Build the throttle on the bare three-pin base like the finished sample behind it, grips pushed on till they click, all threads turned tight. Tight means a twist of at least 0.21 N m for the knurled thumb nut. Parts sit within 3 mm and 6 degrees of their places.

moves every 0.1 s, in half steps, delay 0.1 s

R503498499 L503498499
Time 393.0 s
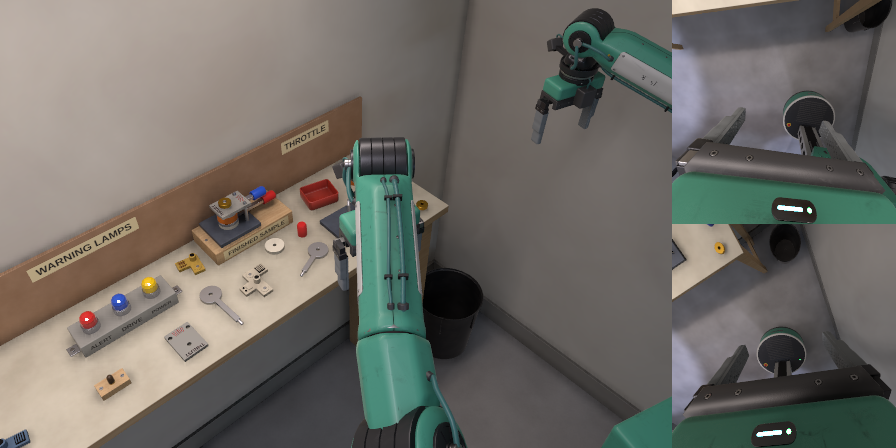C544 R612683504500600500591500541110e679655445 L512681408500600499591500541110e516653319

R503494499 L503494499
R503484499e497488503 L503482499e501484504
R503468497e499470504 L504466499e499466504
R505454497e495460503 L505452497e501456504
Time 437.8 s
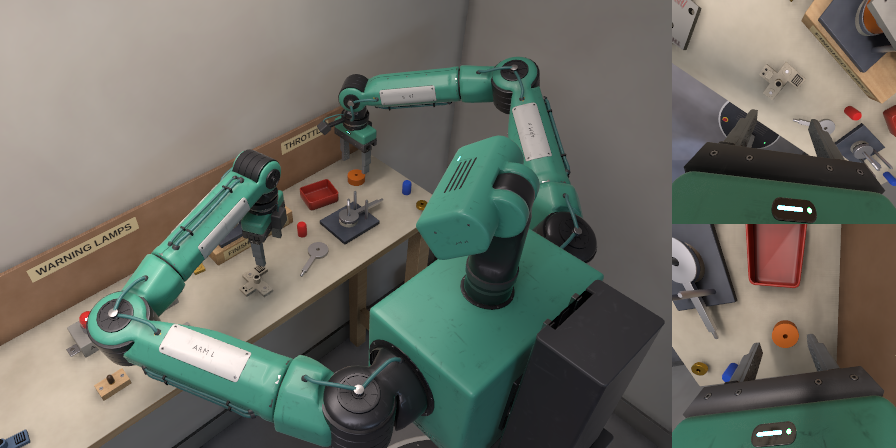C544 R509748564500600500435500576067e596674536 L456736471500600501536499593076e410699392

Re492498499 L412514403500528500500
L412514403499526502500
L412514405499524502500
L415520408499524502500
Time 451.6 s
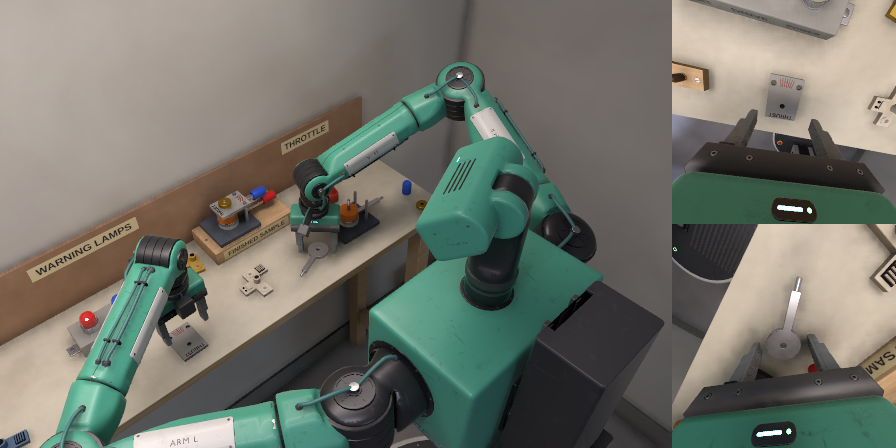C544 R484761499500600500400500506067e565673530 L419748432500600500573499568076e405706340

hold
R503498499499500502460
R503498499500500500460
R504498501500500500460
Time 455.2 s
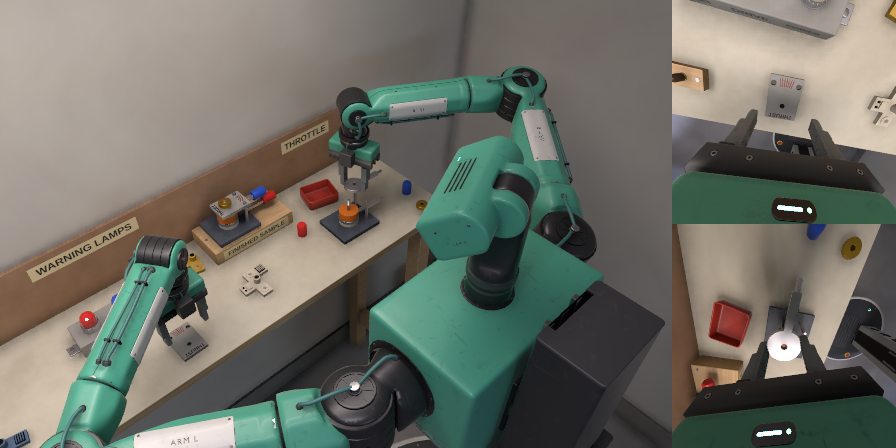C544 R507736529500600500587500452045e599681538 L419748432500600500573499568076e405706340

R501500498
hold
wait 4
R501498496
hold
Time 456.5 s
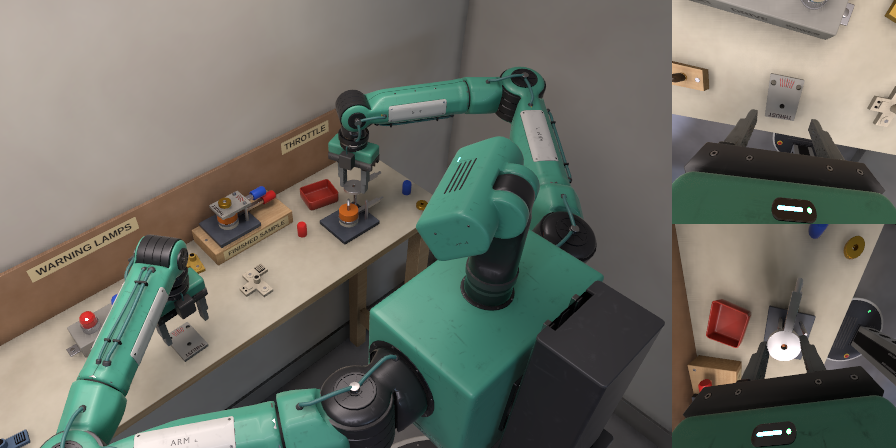C544 R506737528500600500588500452045e598681538 L419748432500600500573499568076e405706340

R484504467493500496500
R489506475495500496500
R498506489
hold
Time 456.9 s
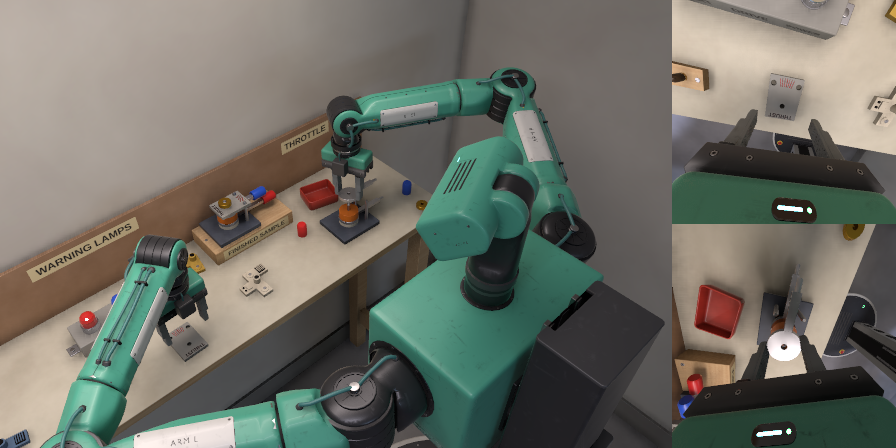C544 R503739522503600496588495452045e593682538 L419748432500600500573499568076e405706340

hold
R503498499
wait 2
R503500499
R503502499
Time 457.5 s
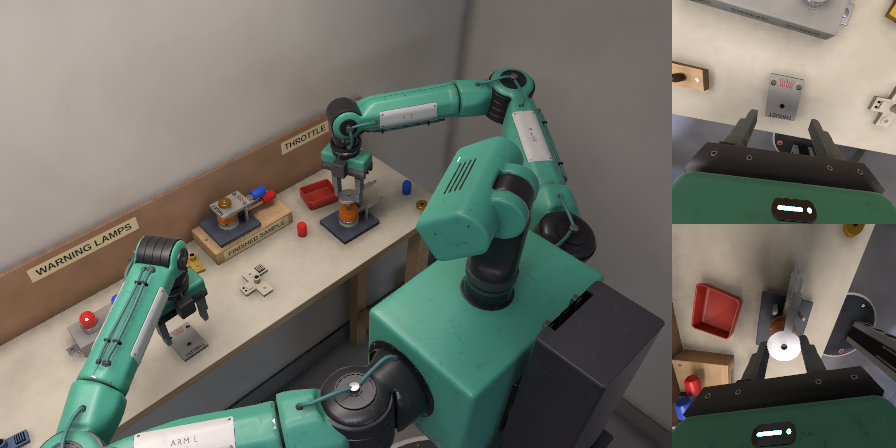C544 R503739522503600496588495452045e593682538 L419748432500600500573499568076e405706340

R503506499
R503508499
R503508499
R502508501
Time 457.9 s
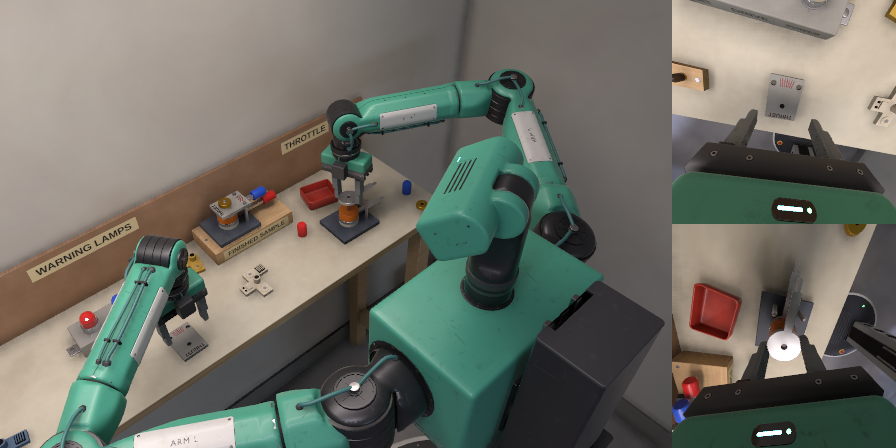C544 R503741522503600496588495452045e593683538 L419748432500600500573499568076e405706340

R502510501
R502510501
R502510501
R502510501
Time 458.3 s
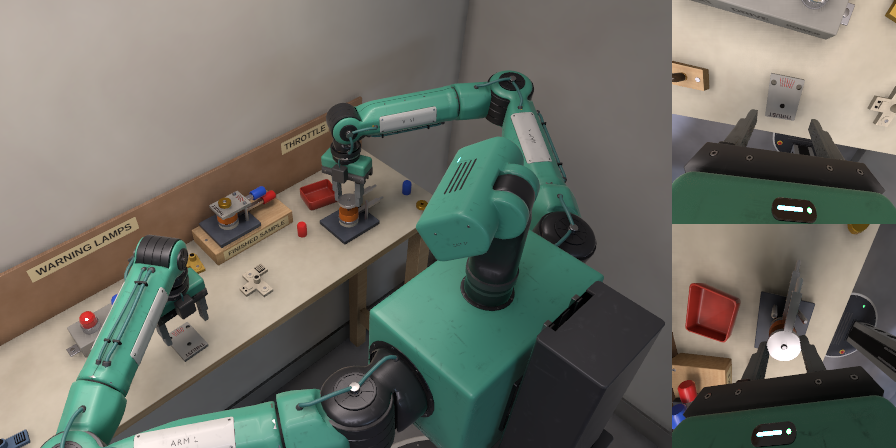C544 R503743522503600496588495452045e593684538 L419748431500600500573499568076e405706340

R502510501
R502508501
R502506501502500501500
R502506501503500503500
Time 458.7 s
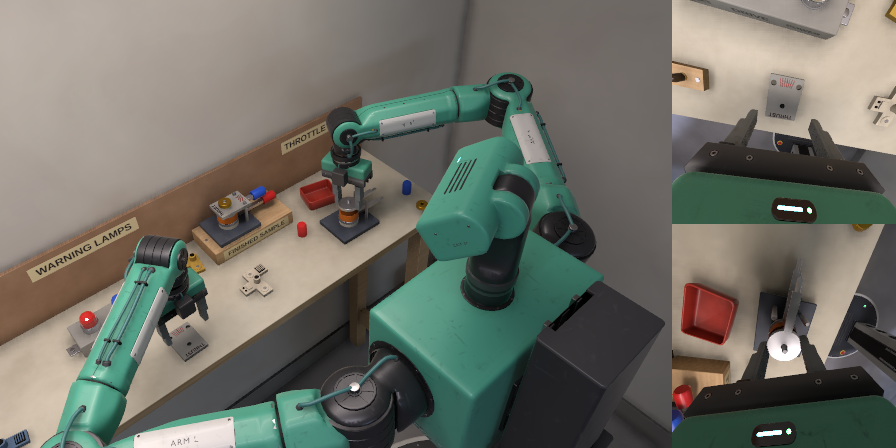C544 R503745522503600496588495452045e593685539 L419748431500600500573499568076e405706340

R502508501505500504500
R502508501505500504500
R503508499503500503500
R504508499503500503500
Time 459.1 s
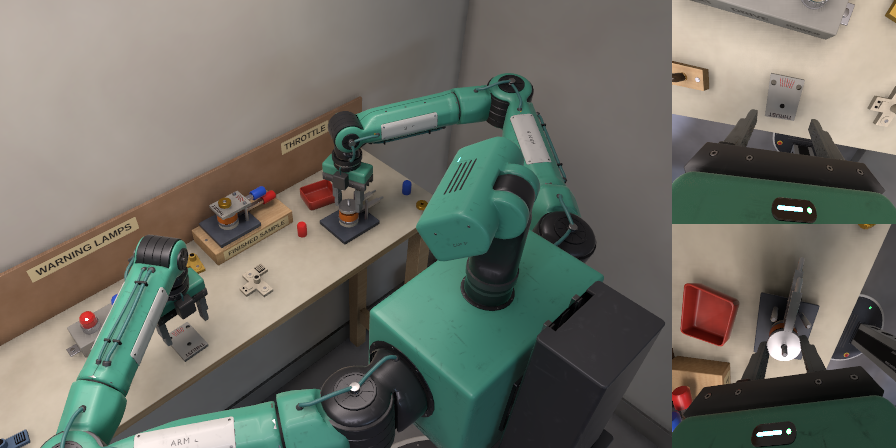C544 R503747522501600499588498452045e594685539 L419748431500600500573499568076e405706340

R504508499
R503508499
hold
hold
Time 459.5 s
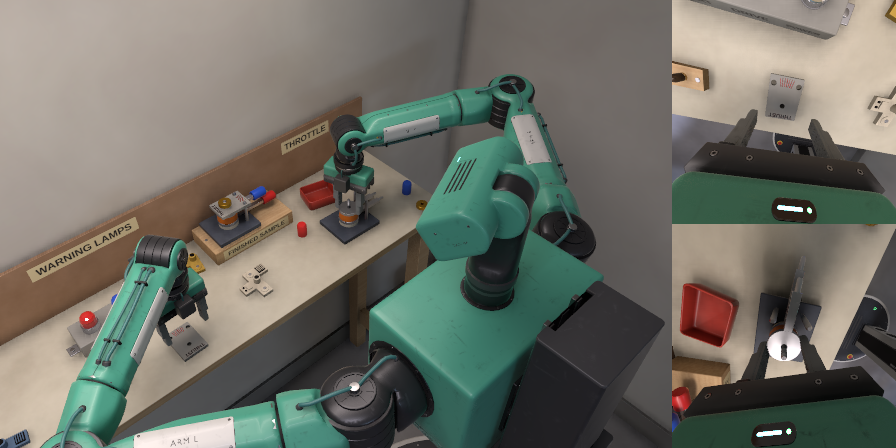C544 R503749522500600500588501452045e594686539 L419748431500600500573499568076e405706340

hold
L500506500
L498516499499502502500
L497532497
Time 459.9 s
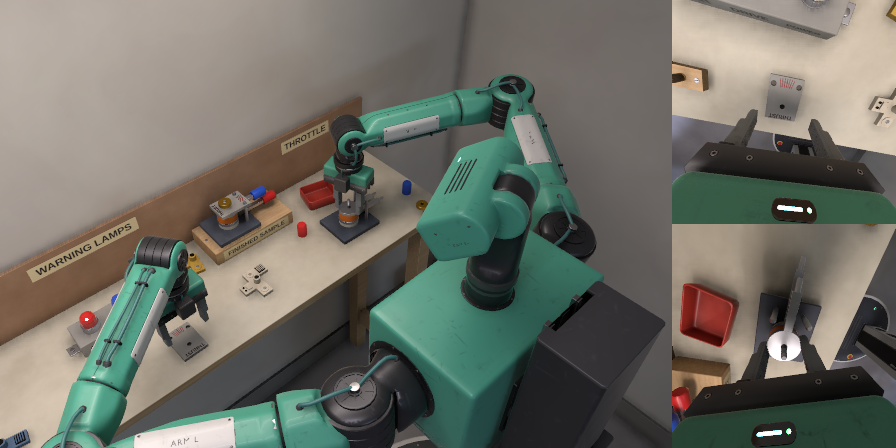C544 R503749522500600500588501452045e594686539 L419750431500600500573500568076e405706340

L499544497500502500500e501510496
L500546500500502500500e501510498
L500540500e501510504
L502526501
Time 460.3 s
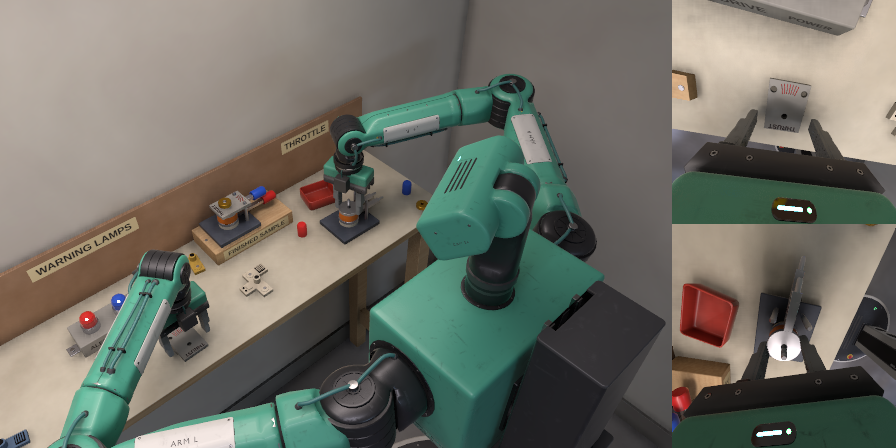C544 R503749522500600500588501452045e594686539 L418759431500600500574500567076e406708339

L503512499
L503504499
hold
hold
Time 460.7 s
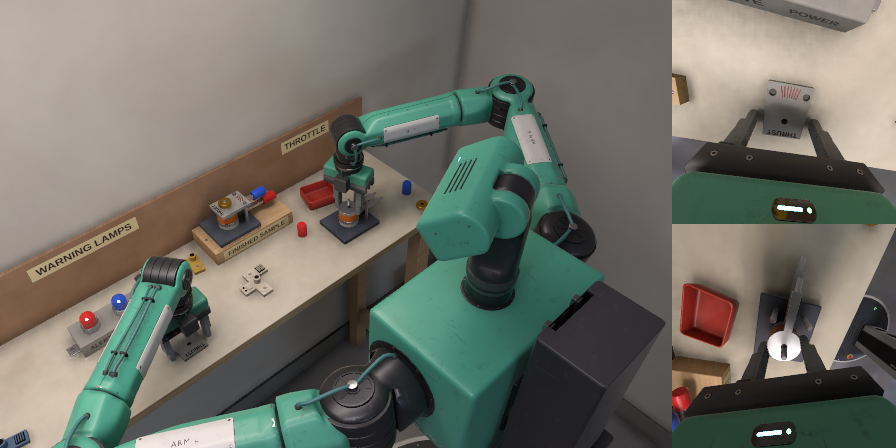C544 R503749522500600500588501452045e594686539 L418762431500600500574500567076e406709339

L502498501500500500460
L502498501500500500460
L502498501500500500460
L502498501500500500460
L503498499500500500490
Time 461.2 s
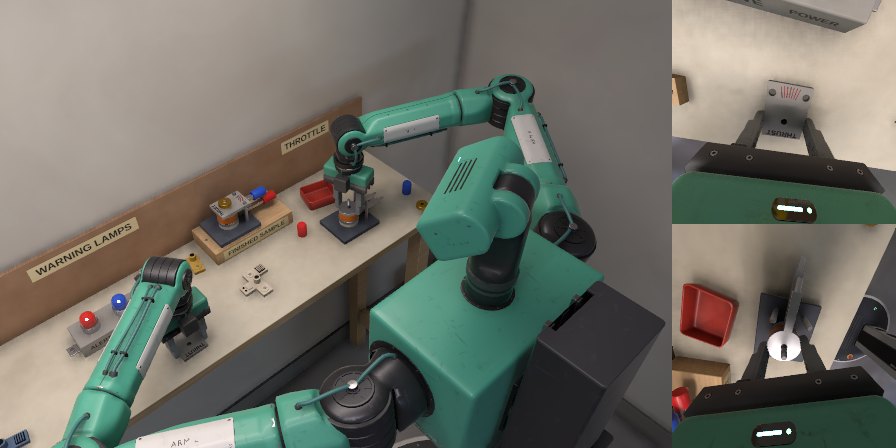C544 R503749522500600500588501452045e594686539 L418762431500600500574500567057e406710339

L503498499500500500490
L503498499500500500490
hold
hold
L500498500
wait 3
R503502499500500500521 L502484501
R502500501 L502466501
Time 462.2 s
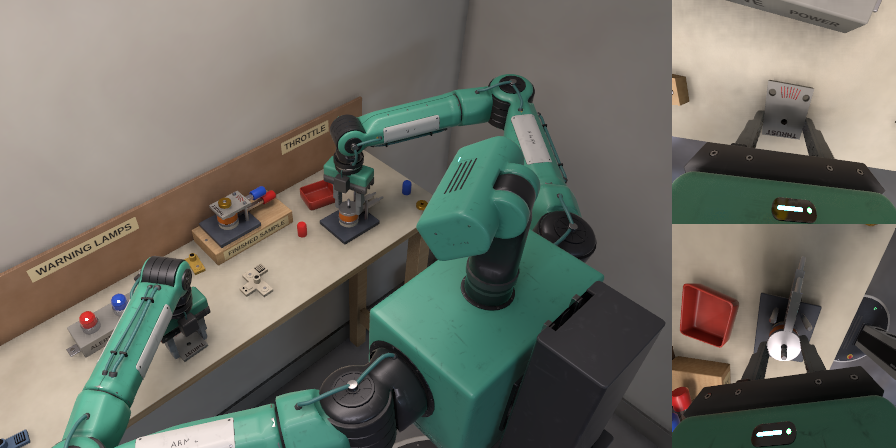C544 R503749522500600500588501452045e594686539 L418762431500600500574500567057e406710339

L502442501500508500500
R503496499 L510426508500518500500
R503486497 L540434537499534502500
R503474499 L572454569499546502500e487484595
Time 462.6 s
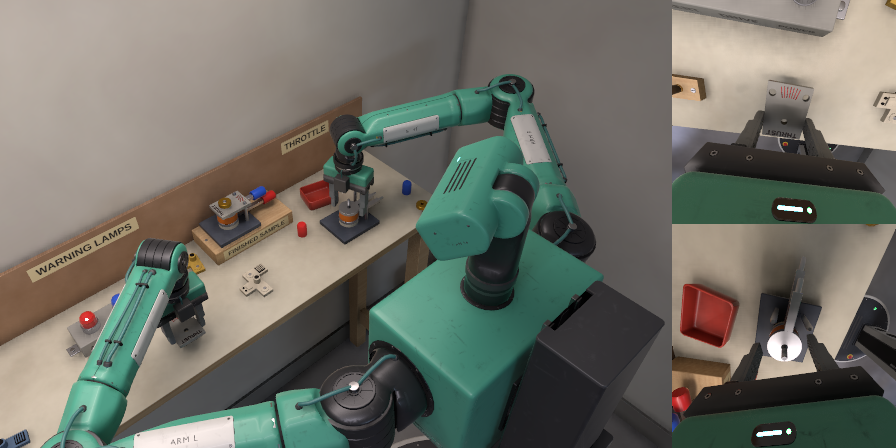C544 R503748522500600500588500452066e594686539 L419749433500600500580500560057e405707340

R504454501503496499500e497474495 L586468588500542500500e492486618
R508438507508488496500e498460493 L589472591500534500500e498490624
R531440534526466492500 L590474590500534500500e506490627
R557458563541446486476 L593476588500538500500e516492628
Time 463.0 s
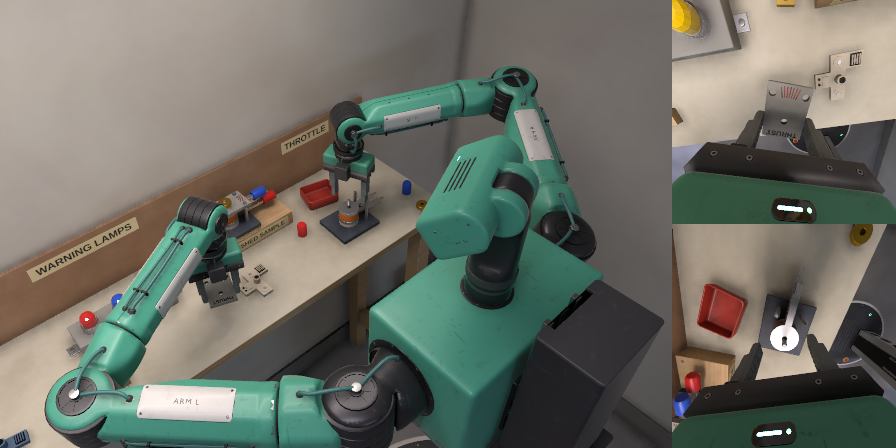C544 R504738523501600505591501458066e594681538 L437742452500600499594501533057e404703363

R577466585542446487500 L592476590503542499500e525490625
R586468595536456493500 L592476590503544499500e533488621
R590470596530462498500 L592476590500544500500e543486622
R586472595530464499500 L592476590500542500500e551482618
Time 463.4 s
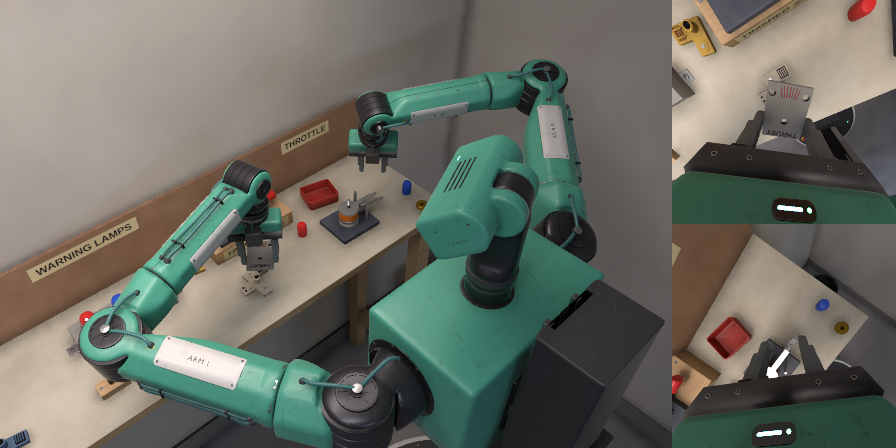C544 R521731542501594535600501495042e609676536 L456738472500600499600500502057e409701390

R584476596531460502500 L588476589502542501500
R580478595535456503500 L586474588502544501500
R568494580539452509500 L589478587502544501500
R550504563539452511500 L588476589503542499500
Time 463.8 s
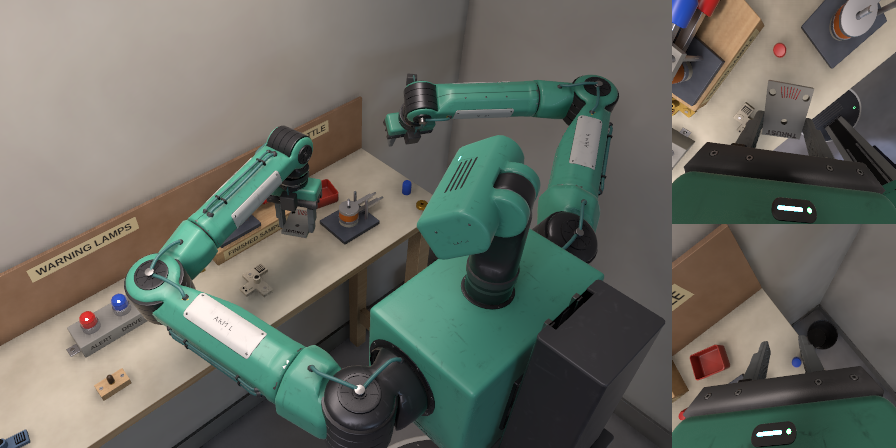C544 R538727563485583554597501526042e636683531 L476733492500600499595500469057e421697415

R528512535525468508500 L586476588503540499500
R509516511 L584478588503540499500e592478584
L584486588502540501500e600478578
R499502497 L585496586502540501500e608488574
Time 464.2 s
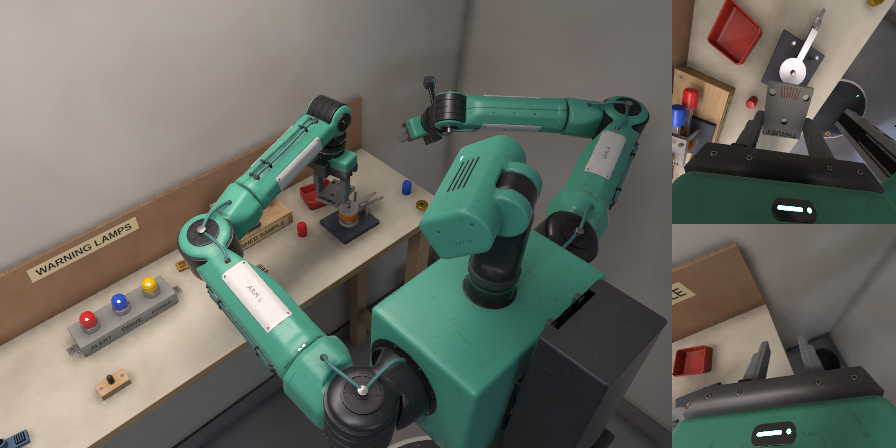C544 R544730570470573561590500544042e652692524 L495728511500600499581499442057e440693435

L576520574502540501500e598504560
L560542560503534499500e576520543
L531546534503520499500
L506536508
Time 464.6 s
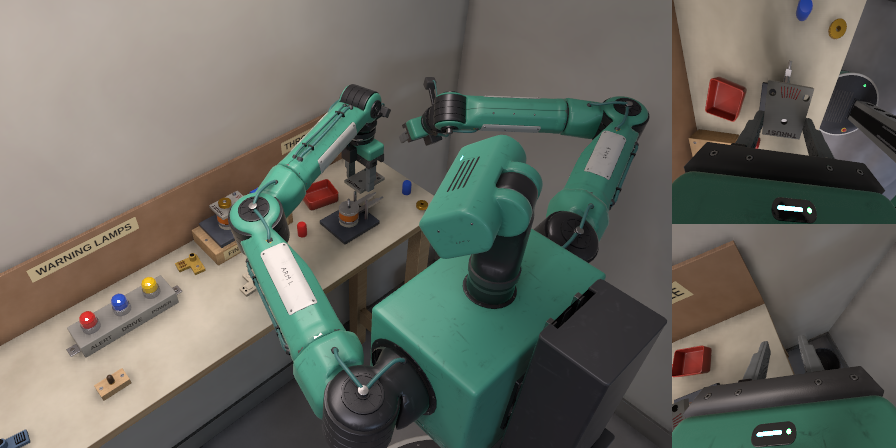C544 R544730570470573561590501544042e652692524 L511734527500600499563499422057e460693448

L494520498
hold
hold
hold
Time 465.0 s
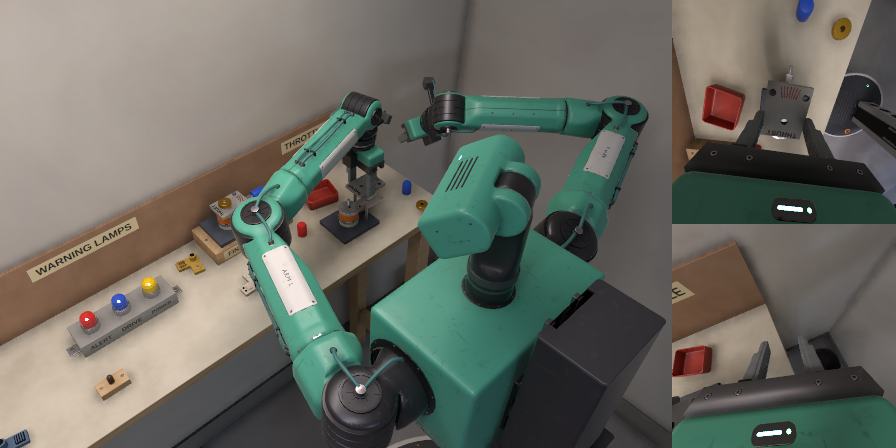C544 R544730570470573561590500544042e652692524 L510738527500600500562500422057e461696449

hold
hold
R497496495 L496496494
R497496495
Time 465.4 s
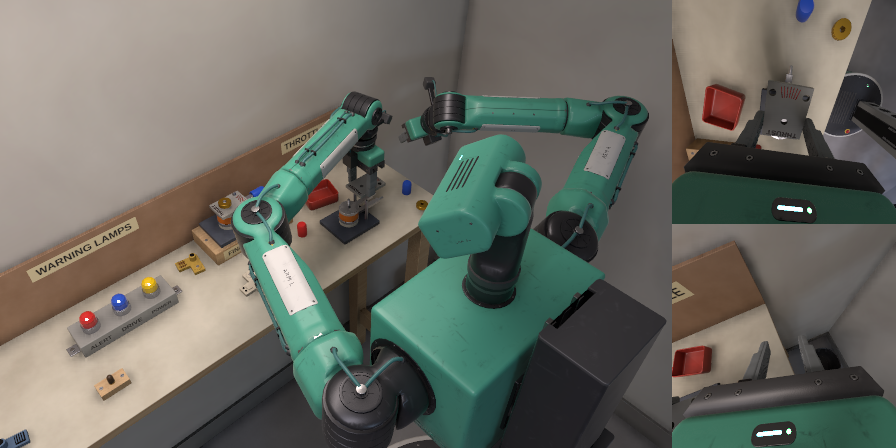C544 R544730570470573561590501544042e652692524 L510738527500600500562500422057e461696449

L497498495
hold
hold
L496498492
L491498489
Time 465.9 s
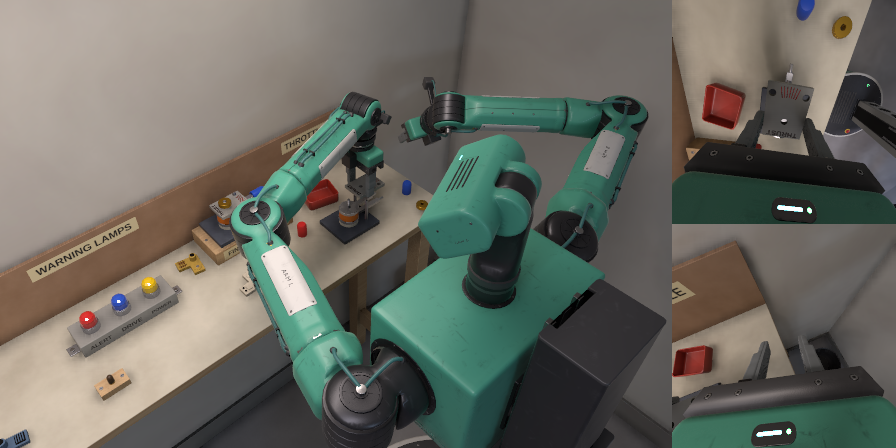C544 R544730570470573561590501544042e652692524 L510738527500600500562500422057e461696449

L481498481497500497500
L472498476495500496500
L469500473496500494500
L473502474495500496500
